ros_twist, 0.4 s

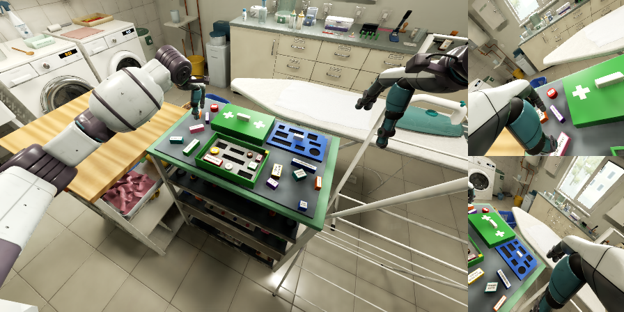R 606 -282 277, 0 0 -100, 100 0 0, 119, tips 21 -14 152, 30 130 154, 6 130 155. L 829 251 95, -7 2 -100, -100 1 7, 41, tips 21 -16 154, 22 -100 155, 8 -54 93. Camera 194 11 574, 64 9 -77, 14 -99 0

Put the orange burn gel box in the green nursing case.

right_twist: {linear: {x: 0.000, y: 0.000, z: 0.000}, angular: {x: 0.00, y: 0.00, z: 0.00}}
right_gripper: {position: 0.119}
right_thumb: {thumb_x: 0.000, thumb_y: 0.000, thumb_z: 0.000}
right_index: {index_x: 0.000, index_y: 0.000, index_z: 0.000}
right_middle: {middle_x: 0.000, middle_y: 0.000, middle_z: 0.000}
left_twist: {linear: {x: 0.132, y: 0.074, z: -0.042}, angular: {x: -0.04, y: -0.10, z: 0.17}}
left_gripper: {position: 0.041}
left_thumb: {thumb_x: 0.000, thumb_y: 0.000, thumb_z: 0.000}
left_index: {index_x: 0.000, index_y: 0.000, index_z: 0.000}
left_middle: {middle_x: 0.000, middle_y: 0.000, middle_z: 0.000}
